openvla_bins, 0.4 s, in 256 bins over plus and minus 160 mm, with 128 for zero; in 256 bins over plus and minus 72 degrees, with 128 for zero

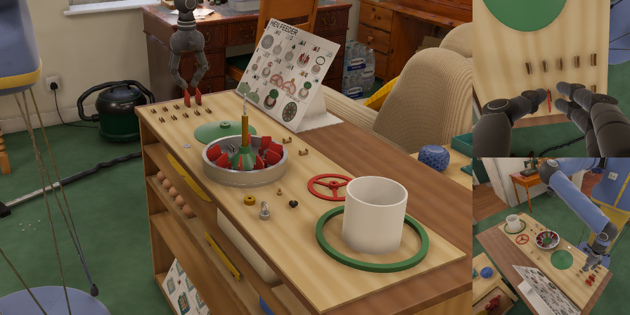R -159 -255 1797, -1 89 45, -96 12 -24, 13, tips 0 -18 177, 15 17 178, -15 16 178. Base. Camera 706, -1 -89 -46

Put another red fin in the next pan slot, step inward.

120 125 163 128 114 121 21 128 128 128 128 128 128 128 128 128 128 128 128
